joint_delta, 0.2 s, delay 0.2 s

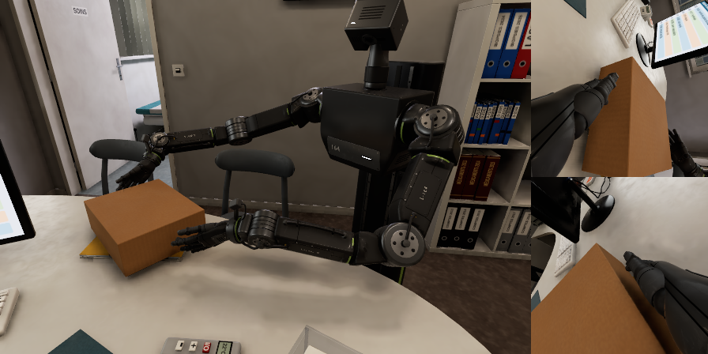R joints 53 49 -35 39 -70 58 -148, 659 -434 116, 30 91 -30, 77 -42 -48, 14, tips 42 89 63, 24 109 92, 5 121 94, -13 116 88, -33 100 75. L joints 42 15 -51 82 70 -28 91, 596 -105 134, 0 -99 10, -83 6 55, 15, tips 47 -87 63, 22 -120 82, 3 -110 102, -16 -119 85, -34 -105 70. Torso joints 616. Camera 847 543 545, -54 -74 -40, -80 59 -1

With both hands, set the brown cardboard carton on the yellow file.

R468633513694517516636510t503499500i499510490m499507492r498505494l499504497 L495545550692362386702509t501500500i500500499m501481484r500497497l500500500
